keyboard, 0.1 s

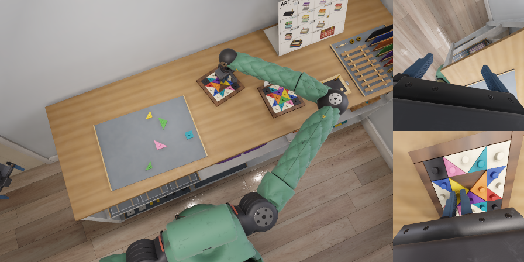R 141 1390 766, 0 100 0, -80 0 -60, 10. L -752 1177 182, 0 100 0, 34 0 94, 110. Camera 2222, -1 95 32, 100 1 0

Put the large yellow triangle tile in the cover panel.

R> f1 w1 x10
